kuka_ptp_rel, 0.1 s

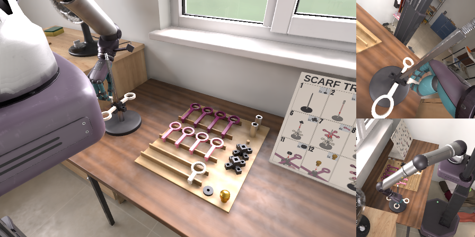R joints -59 86 -25 52 -139 -84 11, 360 385 126, 2 -3 -100, -94 -33 0, 7, tips 15 36 124, 24 57 126, 7 58 125, -10 43 56, -22 42 51. Torso joints 892. Base. Camera 51 -325 563, 55 57 -61, 70 -71 -3

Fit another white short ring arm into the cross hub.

GRIP(0.0)
